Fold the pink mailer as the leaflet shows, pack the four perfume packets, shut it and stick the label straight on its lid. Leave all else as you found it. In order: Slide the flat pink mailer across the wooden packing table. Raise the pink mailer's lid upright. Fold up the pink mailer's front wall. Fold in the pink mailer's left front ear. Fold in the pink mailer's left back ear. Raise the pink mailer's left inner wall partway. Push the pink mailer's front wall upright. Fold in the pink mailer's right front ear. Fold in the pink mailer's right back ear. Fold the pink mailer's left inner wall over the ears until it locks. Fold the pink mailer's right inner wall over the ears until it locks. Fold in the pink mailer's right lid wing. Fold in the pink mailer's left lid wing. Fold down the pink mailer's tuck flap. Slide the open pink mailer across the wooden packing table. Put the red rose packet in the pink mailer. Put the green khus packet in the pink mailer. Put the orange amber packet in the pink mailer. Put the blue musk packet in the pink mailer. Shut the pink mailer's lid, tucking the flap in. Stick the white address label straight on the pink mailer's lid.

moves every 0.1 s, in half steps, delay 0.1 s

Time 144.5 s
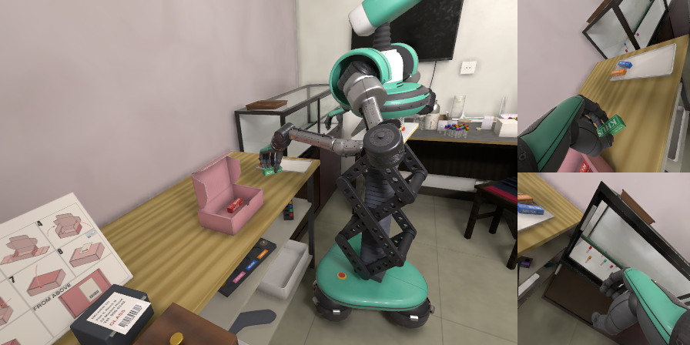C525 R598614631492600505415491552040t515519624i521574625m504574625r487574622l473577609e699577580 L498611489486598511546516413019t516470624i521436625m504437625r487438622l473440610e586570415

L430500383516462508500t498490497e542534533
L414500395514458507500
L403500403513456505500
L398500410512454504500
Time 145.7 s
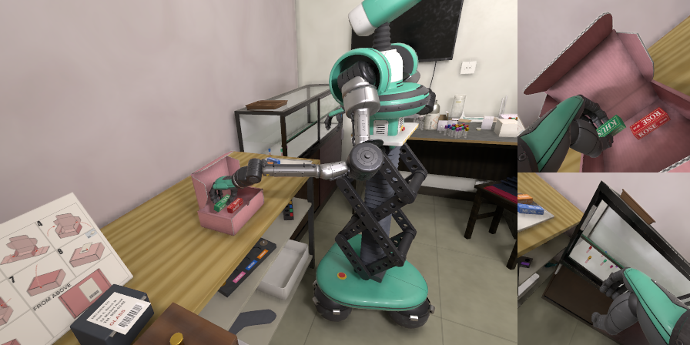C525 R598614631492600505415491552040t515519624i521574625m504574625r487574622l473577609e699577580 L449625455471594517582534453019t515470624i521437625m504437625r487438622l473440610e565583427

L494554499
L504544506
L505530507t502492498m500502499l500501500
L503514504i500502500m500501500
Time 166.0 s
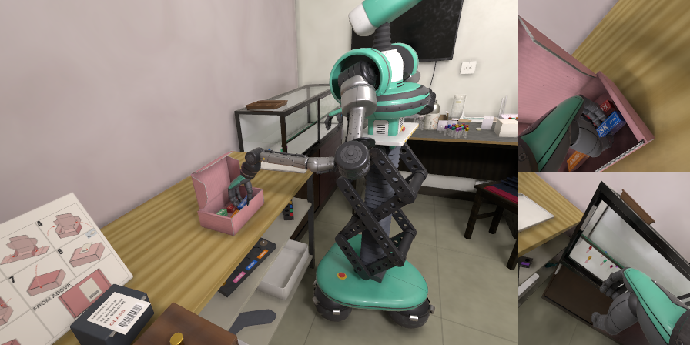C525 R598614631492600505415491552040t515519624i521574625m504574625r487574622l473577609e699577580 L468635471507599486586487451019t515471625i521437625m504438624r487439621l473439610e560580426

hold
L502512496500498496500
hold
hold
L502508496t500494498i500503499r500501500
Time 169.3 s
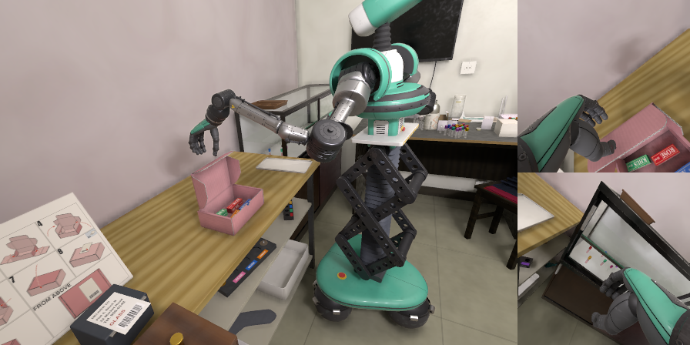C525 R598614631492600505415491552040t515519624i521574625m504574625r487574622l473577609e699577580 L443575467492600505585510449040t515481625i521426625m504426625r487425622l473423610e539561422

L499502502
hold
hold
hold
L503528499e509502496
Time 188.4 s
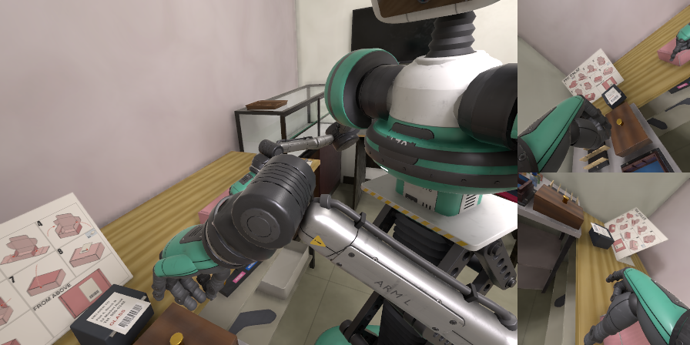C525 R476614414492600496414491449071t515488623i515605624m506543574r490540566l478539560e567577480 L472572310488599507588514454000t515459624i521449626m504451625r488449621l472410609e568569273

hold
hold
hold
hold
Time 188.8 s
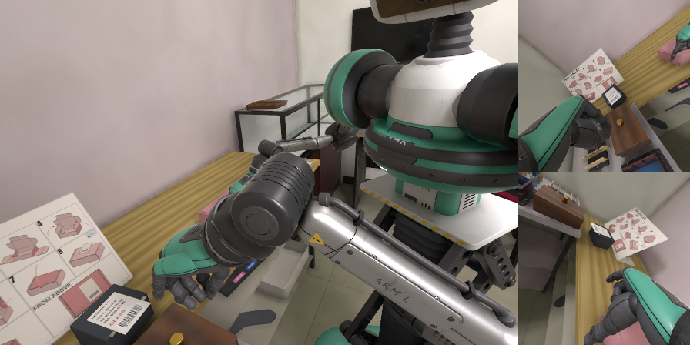C525 R475614415492600496414491449071t515488623i515605624m506543574r490540566l478539560e567577480 L472572311489599507588513454000t515459624i521449626m504451625r488449621l472410609e568569273

hold
hold
hold
Lt500497499i500503499
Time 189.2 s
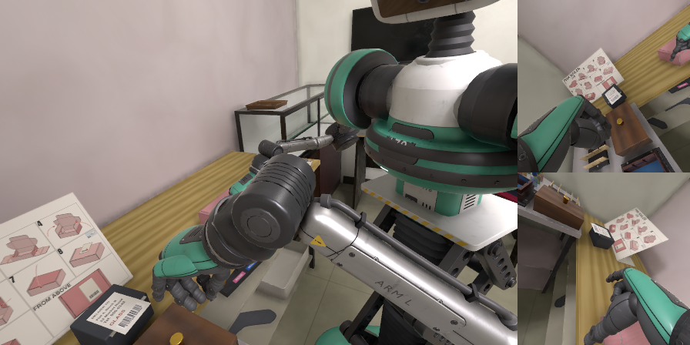C525 R475614415492600496414491449071t515488623i515605624m506543574r490540566l478539560e567577480 L472572311489599507588513454000t515459624i521449626m504451625r488449621l472410609e568569273

hold
R496500491495502504500t500503501i500490502
R477502466484508519500t500509501i500485502 Lt501497499
R459506443473512531500t500511501i500484501
R453506433469514538500t500511500i500488500
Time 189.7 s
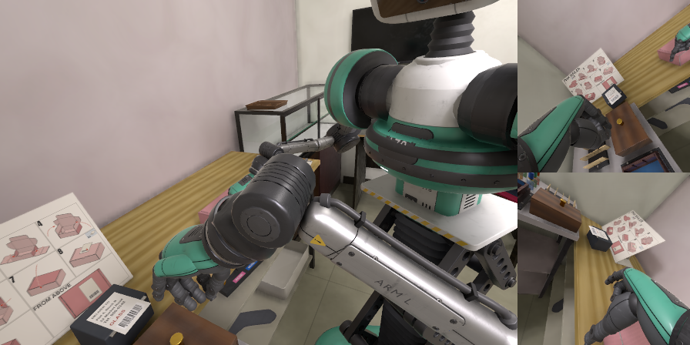C525 R472615410483598488414480454058t515495625i515593626m506543574r490540566l478539560e570583474 L472572311489599507588513454000t515459624i521449626m504451625r488449621l472410609e568569273

R452508431468514540500t500511500i500489500
R452508431467514539500t500512500i500488500
R453508429467514539500t500512500i500488500
R451508428466516541500t500511500i500489500
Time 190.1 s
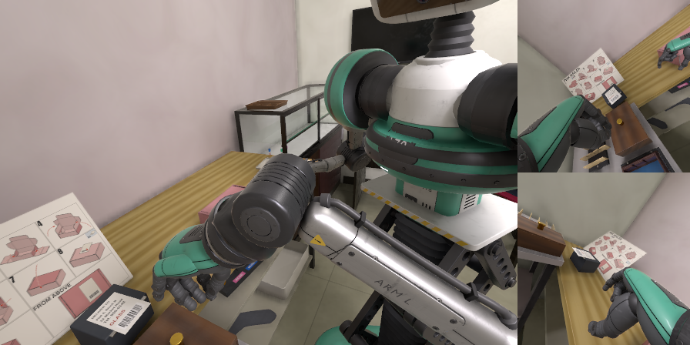C525 R461616395456584469420447471036t515509624i515577626m506543574r490540566l478539560e575595455 L472572311489599507588513454000t515459624i521449626m504451625r488449621l472410609e568569273

R451510428466516541500t500510500i500494500
R452510426467514539500t500509500i500497500
R452510426467514537500t500500499i500496500
R450510427471514535500t500499500i500499500e451514412
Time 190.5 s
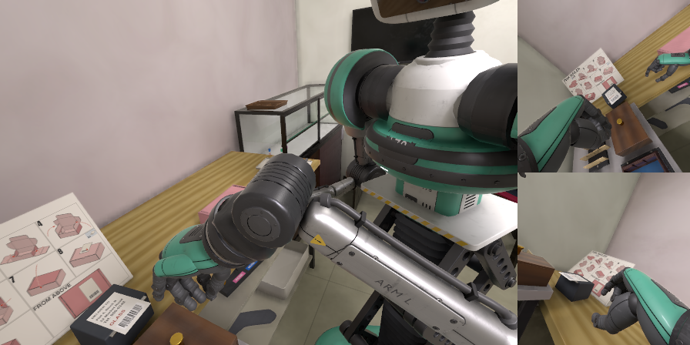C525 R449617379431559457437423496020t515521624i515570626m506543574r490540566l478539560e573601431 L472572311489599507588513454000t515459624i521449626m504451625r488449621l472410609e568569273

R451512430476510528500t500504500e433510439
R453512442483508520500t500504500i500497499r500500499l501500499e428506461
R458512451490504511500t500501500i500501500e432500474
R460510459495502504500t500502500i500501500e438496482
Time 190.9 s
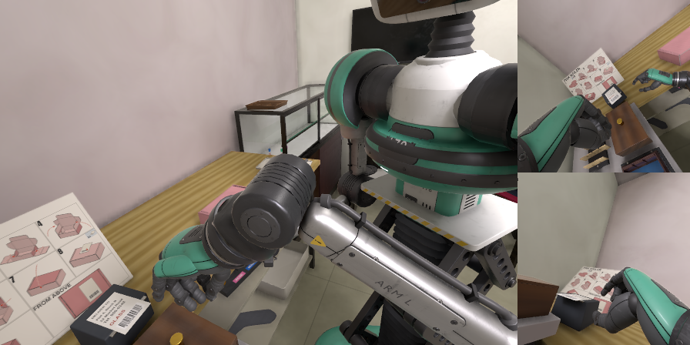C525 R438619365419538455453413513017t515523624i515567625m506543574r490540566l479540560e559602421 L472573311489599507588513454000t515459624i521449626m504451625r488449621l472410609e568569273

R461508462e443494484
R463510463e446494483
R467508467e452492484
R482504482e472494493
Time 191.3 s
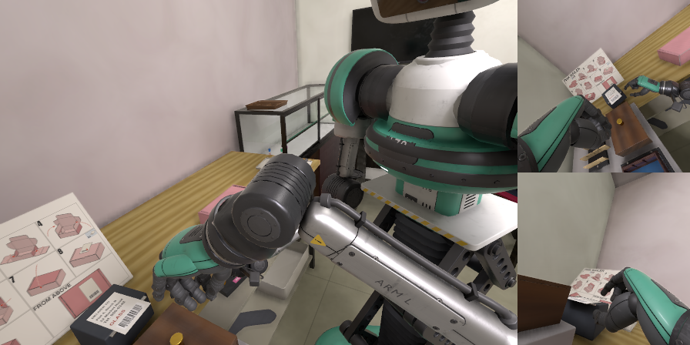C525 R430621357418536455454412514016t515524624i515569625m506543574r490540566l479539559e547601417 L472573311489599507588513454000t515459624i521449626m504451625r488449621l472410609e568569273

hold
R502500501
hold
R496500498
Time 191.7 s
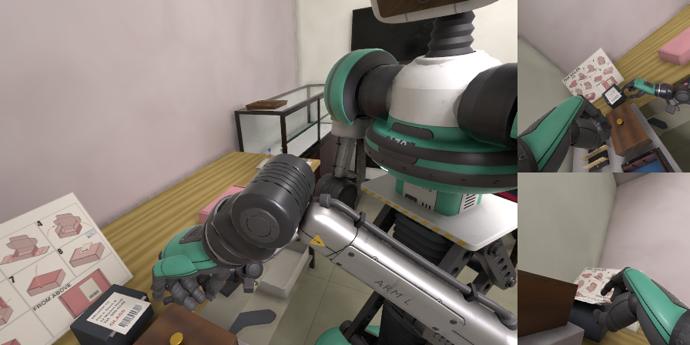C525 R429622356418536455453413514016t515525624i515569625m506543574r490540566l479539559e546601417 L472572311489599507588513454000t515459624i521449626m504451625r488449621l472410609e568569273

R482502491
R471504483
R469504477500502500500
R473502477e460486486
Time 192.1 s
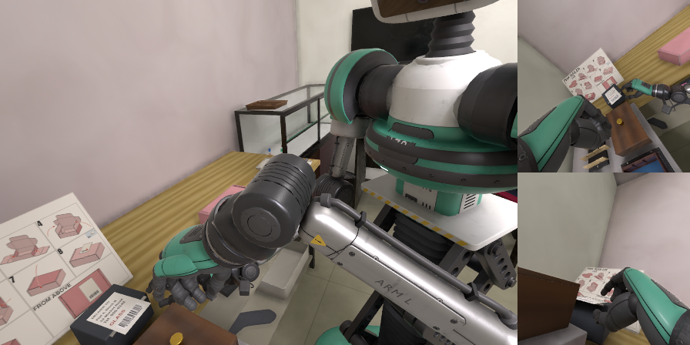C525 R424622353418536455454413514016t515525624i515569625m506543574r490540566l479539559e540599413 L472572311489599507588513454000t515459624i521449626m504451625r488449621l472410609e568569273

R480502478
R484502483
R492500489
hold
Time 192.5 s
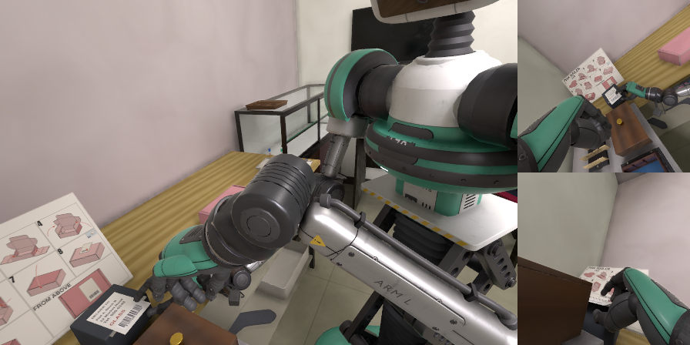C525 R420623349418536456454413515016t515525624i515569625m506543574r490540566l479539559e534596411 L472572311489599507588513454000t515459624i521449626m504451625r488449621l472410609e568569273

hold
Rt500501500i500499500
Rt500505500i500495500
hold
Rt500504500i500495500
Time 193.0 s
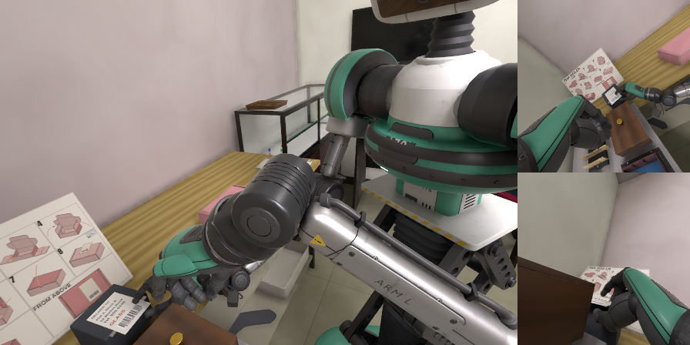C525 R420623349418536456454413515011t515528624i515565626m506543574r490540566l479539559e534596411 L472572311489599507588513454000t515459624i521449626m504451625r488449621l472410609e568569273

Rt500504500i500495500
Rt500504500i500495500
Rt500504500i501494500
Rt500504500i501494500
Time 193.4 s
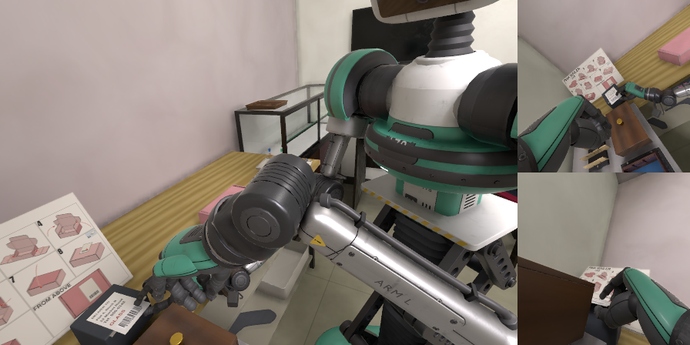C525 R420623349418536456454413515003t515533624i516559626m506543574r490540566l479539559e534596411 L472572311489599507588513454000t515459624i521449626m504451625r488449621l472410609e568569273

Rt500504500i501494500
Rt499504500i500494500
Rt499504500
Rt500504500
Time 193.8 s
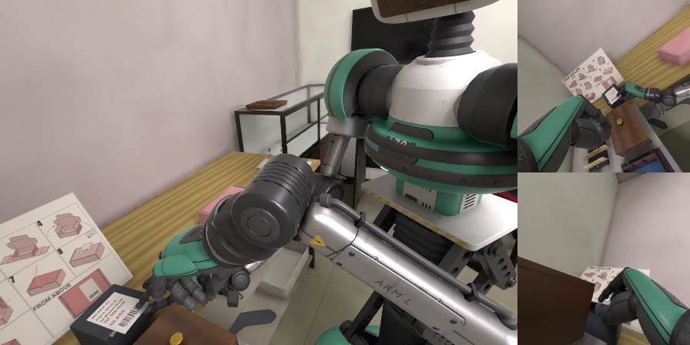C525 R420623349418536456454413515000t515537625i516553626m506543574r490540566l479539559e534596411 L472572311489599507588513454000t515459624i521449626m504451625r488449621l472410609e568569273

Rt500501500
Rt501504498i501493498
Rt501508497i502489496m500500497r500500497l500500498
Rt501511496i502487495
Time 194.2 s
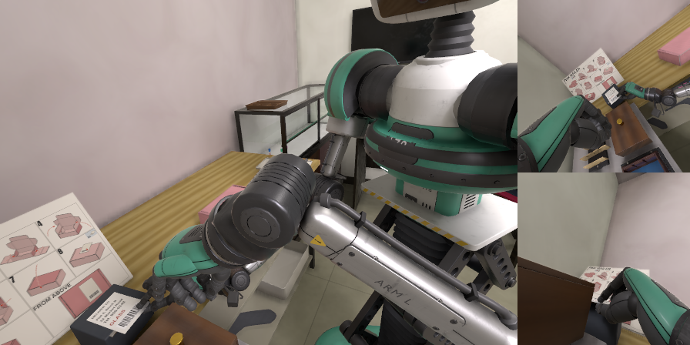C525 R420623349418536456454413515000t515538624i517551625m506543573r490540565l479540559e534596411 L472572311489599507588513454000t515459624i521449626m504451625r488449621l472410609e568569273

Rm500500497r500500497l500500497
Rt502511496i502489496m500500497r500500497
Rm500500497l501501498
Rm500500497r500500497l501501498
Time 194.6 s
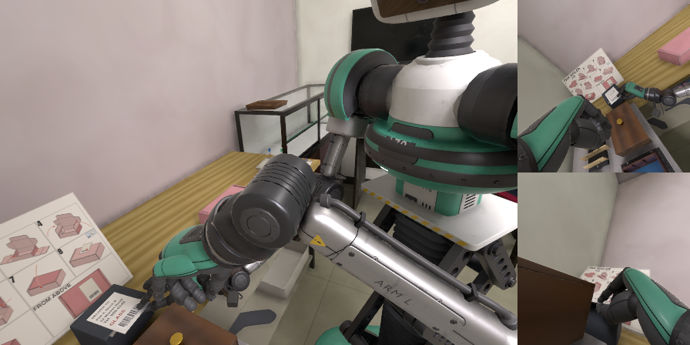C525 R420623349418536456454413515000t515539624i517551625m506543569r490540561l479540555e534596411 L472572311489599507588513454000t515459624i521449626m504451625r488449621l472410609e568569273

Rm500500497l500501498
Rm500500497r500501497l500500498
hold
Rm500501498r500501498l500501498
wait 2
R502484501m500501498r499501499l500500499
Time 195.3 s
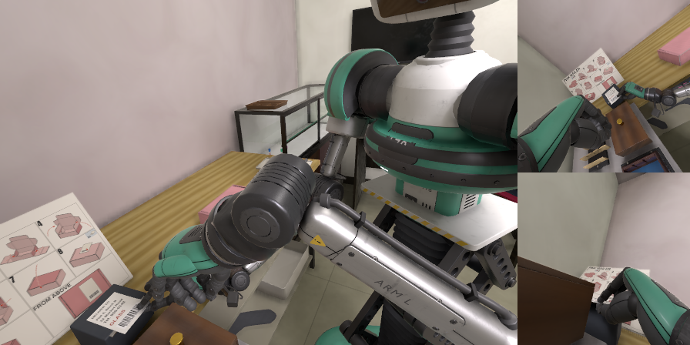C525 R420623349418536456454413515000t515539624i517550625m506544564r490541557l478542552e534596411 L472572311489599507588513454000t515459624i521449626m504451625r488449621l472410609e568569273

R501466503
R504448505e520512517
R510438507e527512518
R512432511e530512515
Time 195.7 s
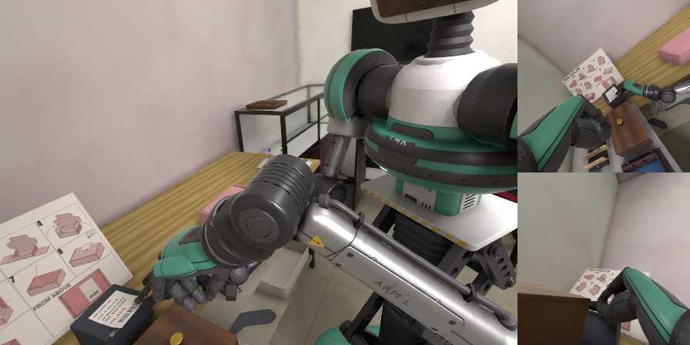C525 R421615349418536456454413514000t515540624i517550625m506545562r490542556l478542551e538598414 L472573311489599507588513454000t515459624i521449626m504451625r488449621l472410609e568569273

R516430513e535512511
R528436519e545514514
R544442525e555514519
R561454531e563512530
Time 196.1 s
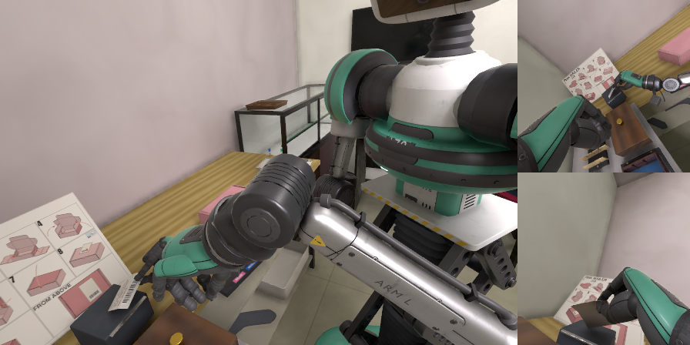C525 R426601353418537456453413514000t515540624i517550625m506545562r490542556l478542551e548601417 L472573311489599507588513454000t515459624i521449626m504451625r488449621l472410609e568569273

R572466535e571510536
R576472536e571506541
R571476532e568502535
R544486520e543498522
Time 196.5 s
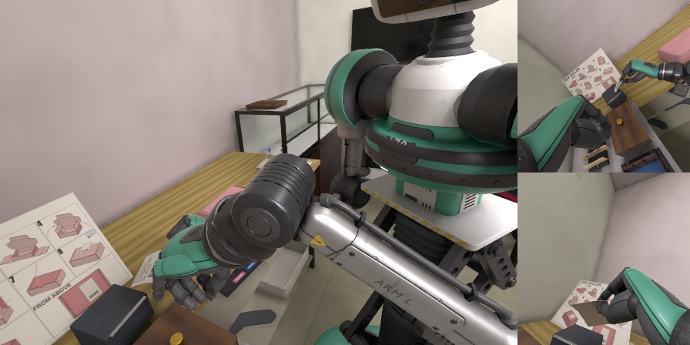C525 R441594360418536456453413514000t515540624i517550625m506545562r490542556l478542551e564602424 L472572311489599507588513454000t515459624i521449626m504451625r488449621l472410609e568569273

R514494507e513500509
R500498500
hold
hold
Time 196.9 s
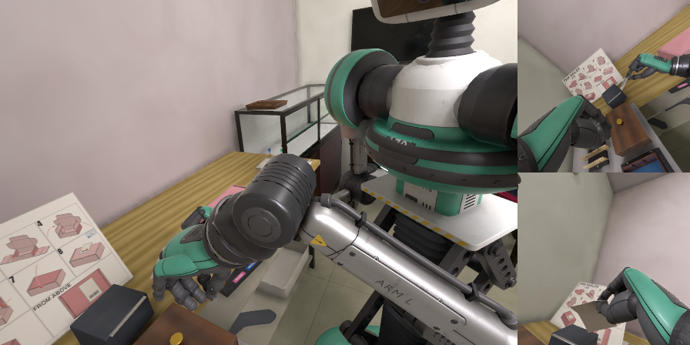C525 R445592361418536455454413514000t515540624i517550625m506545562r490542556l478542551e566602425 L472573311489599507588513454000t515459624i521449626m504451625r488449621l472410609e568569273

hold
B500499498
B501498490
B503497479
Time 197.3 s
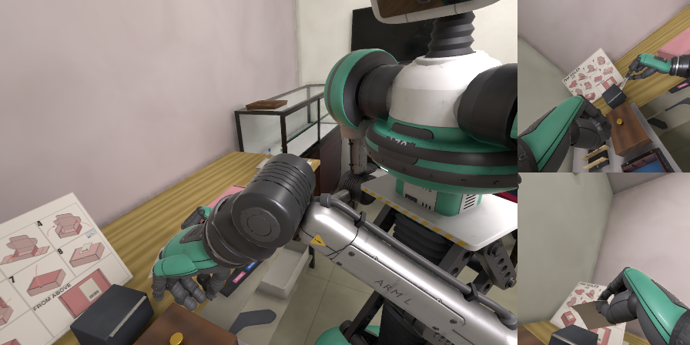C525 R445592362418536456454412514000t515540624i517550625m506545562r490542556l478542551e566602426 L472572311489599507588513454000t515459624i521449626m504451625r488449621l472410609e566569273

B505495467
B506493457
B507492448
B507491440
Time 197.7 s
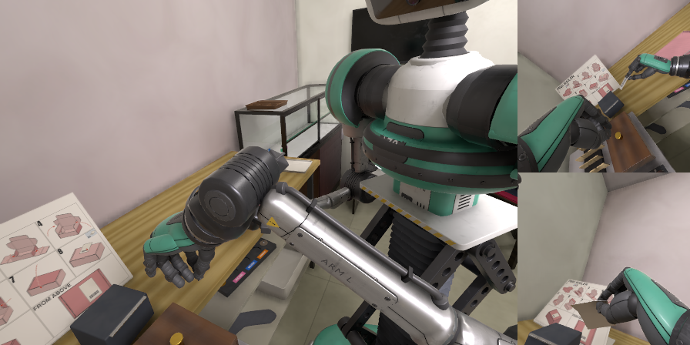C525 R441592379414536465456413519000t515540624i517550625m506545562r490542556l478542551e569602429 L462572325489599508582513445000t515459624i521449626m504451625r488449621l472410609e551569278

B508489433
B509488428
B510488423
B510488420
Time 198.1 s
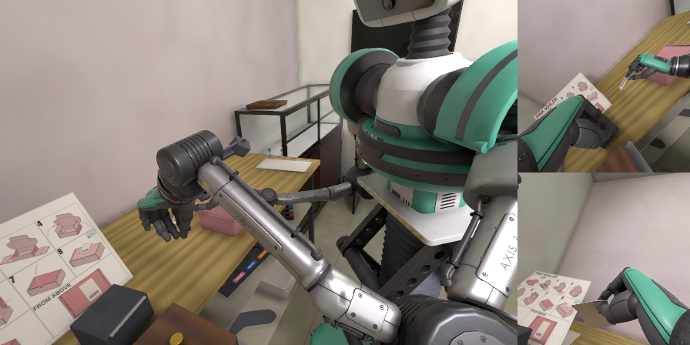C525 R439592411408536483460413528000t515540624i517550625m506545562r490542556l478542551e575602435 L450572355491599510569513429000t515459624i521449626m504451625r488449621l472410609e525569291

Rt503510497r500501500 B510487420
B510487421
B510487423
B509488427
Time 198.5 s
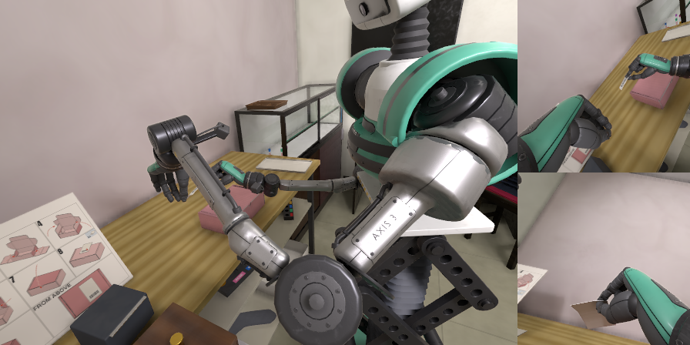C525 R446592449407536505468413537000t516540624i517550625m506545562r490543556l478542551e583602440 L442572392494599512551513415000t515459624i521449626m504451625r488449621l472410609e501569312

B509489432
B508491439
B507492448
B505494457
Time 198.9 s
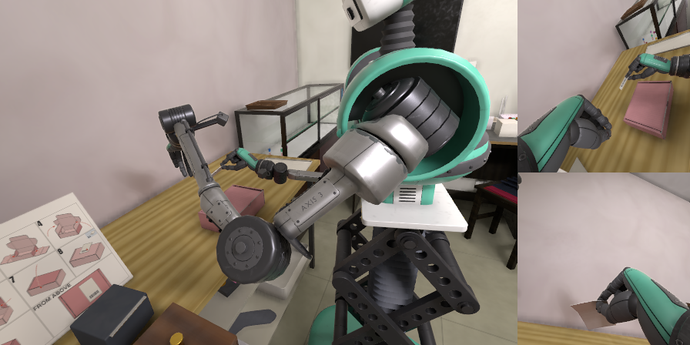C525 R458593478410536523476413542000t516540624i517550625m506545562r490543556l478542551e590602442 L443573423497599513533513407000t515459624i521449626m504451625r488449621l472410609e486569331

B504495467
B503497478
B502498489
hold
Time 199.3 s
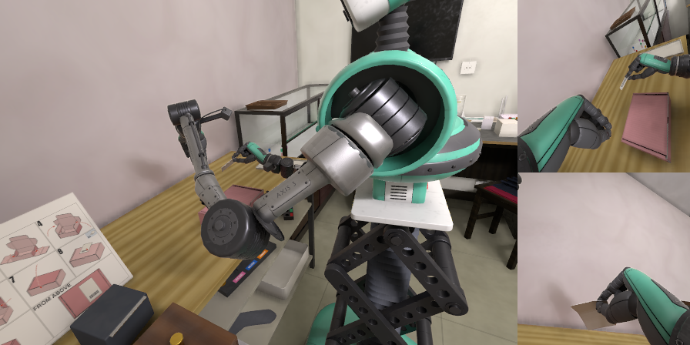C525 R465592490412536531480413544000t516540624i517550625m506545562r490543556l478542551e593602443 L445572436498599513525513404000t515459624i521449626m504451625r488449621l472410609e481569340

hold
hold
hold
hold
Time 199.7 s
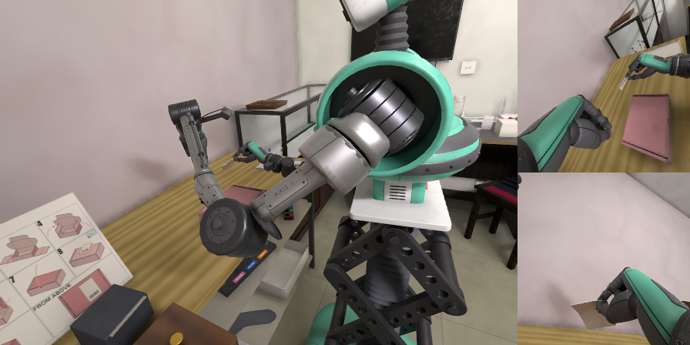C525 R465592490412536531480413544000t516540624i517550625m506545562r490543556l478542551e593602443 L445572436498599513525513404000t515459624i521449626m504451625r488449621l472410609e481569339

R504506475500478500500 L498534517504508497500
R508512446500456500500 L495570531507518495500
R509516435500448500500 L495586540510522494500
R507516434499448502500 L495584540510520494500
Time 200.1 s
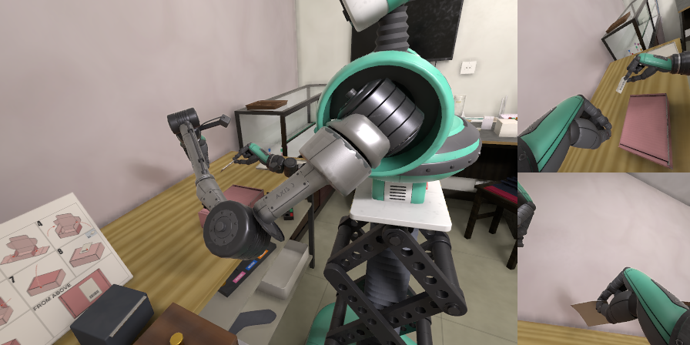C525 R466594482408536513471413539000t516540624i517550625m506545562r490543556l478542551e601601460 L445582440501599517517516403000t515459624i521449626m504451625r488449621l472410609e483573342

R507516434499446502500 L496584538510520494500
R506518436500446500500 L495580536510520494500
R507528447501456498500 L494562529509516496500
R507536461500466500500 L496542521506510496500
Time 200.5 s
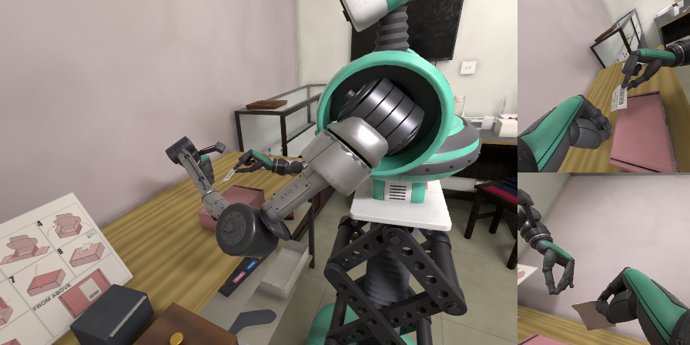C525 R467598467409536479459412526000t516540624i517550625m506545562r490543556l478542551e601589488 L444599449509597522503522403000t515459624i521449626m504451625r488449621l472410609e486577349

R509536478500480500500 L500520509
R513534493 L499506502
R518532500
R521530504 L501498498
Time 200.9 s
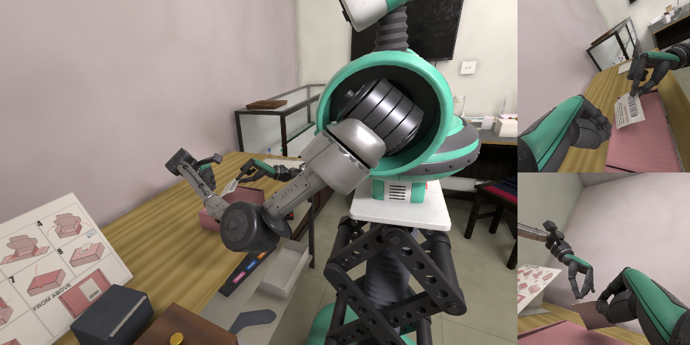C525 R470606463412536469456413521000t516540624i517550625m506545562r490543556l478542551e599586493 L443604451511596524501524403000t515459624i521449626m504451625r488449621l472410609e487577351

R521530504
R516530504
R513530502
R512528504
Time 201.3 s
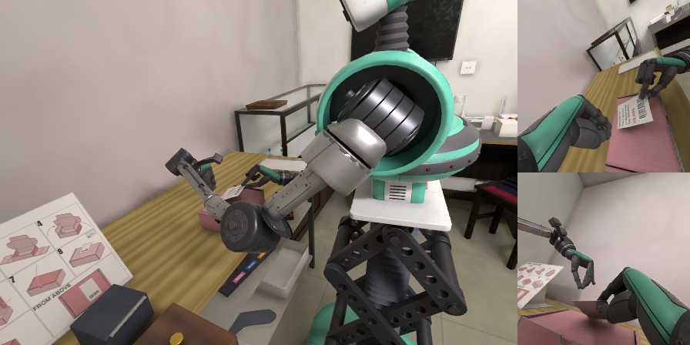C525 R474613464412536469456413521000t516540624i517550625m506545562r490543556l478542551e600586493 L444603451510596524501524403000t515459624i521449626m504451625r488449621l472410609e487578350

R510526503
R508524502
R504514500
R500504500
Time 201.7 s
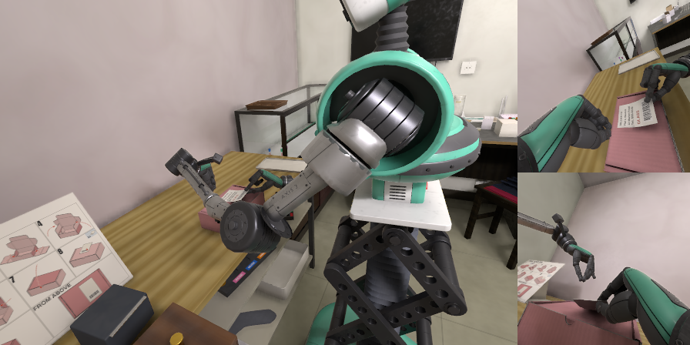C525 R476618465412536469456413521000t516540624i517550625m506545562r490543556l478542551e600586492 L443603451510596524501524403000t515459624i521449626m504451625r488449621l472410609e487578350

hold
R500500500
hold
hold
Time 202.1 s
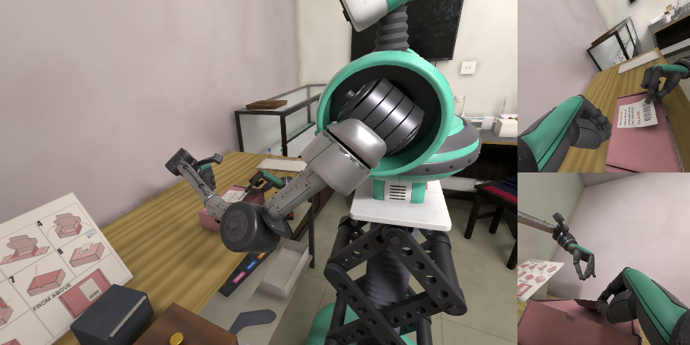C525 R476618465412536469456413521000t516540624i517550625m506545562r490543556l478542551e600586492 L443603451510596524501524403000t515459624i521449626m504451625r488449621l472410609e487578350

hold
L502498501500502500500
hold
L500498500
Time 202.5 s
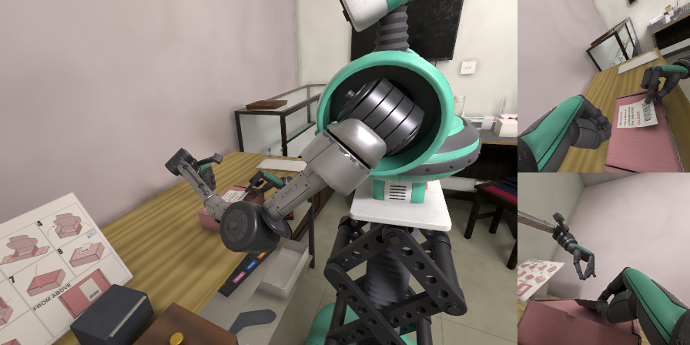C525 R476618465412536469456413521000t516540624i517550625m506545562r490543556l478542551e600586492 L444603451511596524500524403000t515459624i521449626m504451625r488449621l472410609e486577351

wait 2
L522518532
R498498499 L543538560
R498498499500502500500 L553548572500502500500
R499498497500504500500 L547548567
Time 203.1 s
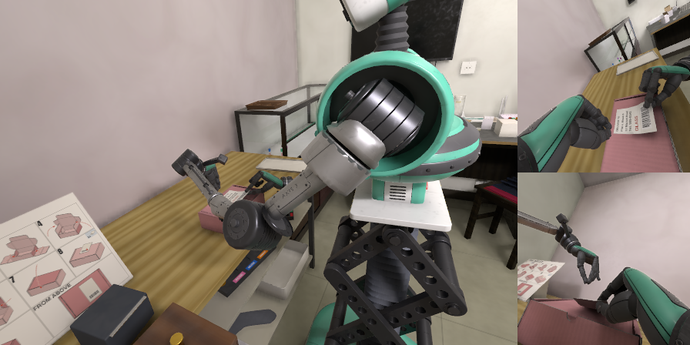C525 R475618465412536469456413521000t516540624i517550625m506545562r490543556l478542551e600586492 L449608459511597524500524403000t515459624i521449626m504451625r488449621l472410609e489579357

L535550550
L521548529
L509542513
L502534505
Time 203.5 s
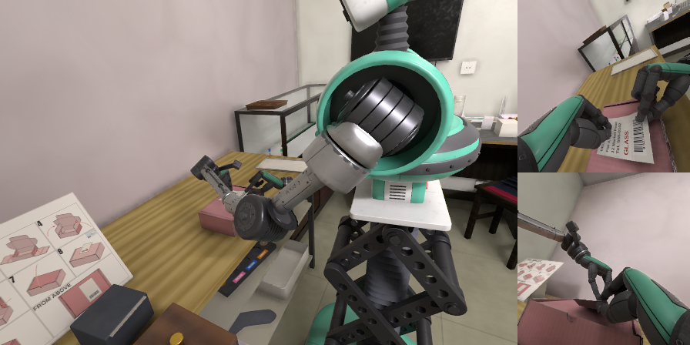C525 R475618464412536470457413522000t516540624i517550625m506545562r490543556l478542551e600587491 L455619468511597524499524403000t515459624i521449626m504451625r488449621l472410609e493581363

L500520500
Lt500495498i499504498
Lt501491497i499507498m500502499
Lt501490496i499507497
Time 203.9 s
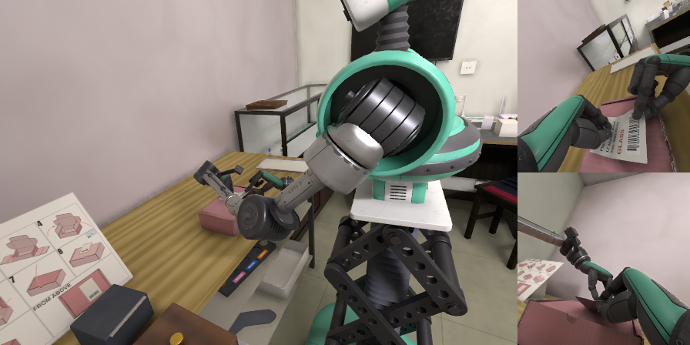C525 R475618464412536470457413522000t515540624i517550625m506545562r490543556l478542551e600587491 L455621469510596524499525403000t515458624i521449626m504451625r488449621l472410609e493582363

Rt502507498i501492497
R500496500t501503499i501497499
R500494500t500499500i500501500
R500492500t500499500i500501500
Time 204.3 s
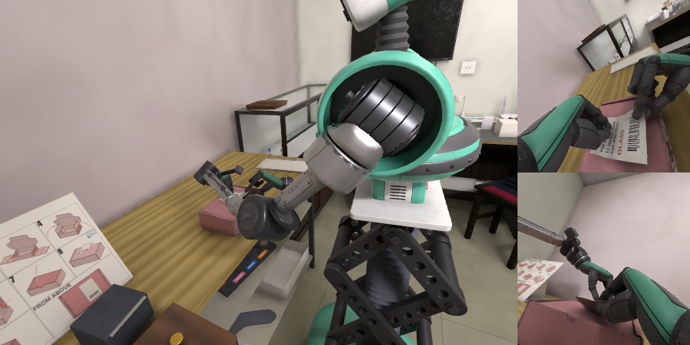C525 R475618464412536470457413522000t515539624i517551625m506545562r490543556l478542551e600587491 L455621469510596524499525403000t515457623i521449625m504451624r488449621l472410609e493582363

R502492501t501498500i500502500
R502492501t501498500i499503501
R500492500t502495500i499507501m500499502r500499501l500499501
Rt502490500i499511500m500499506r500499504
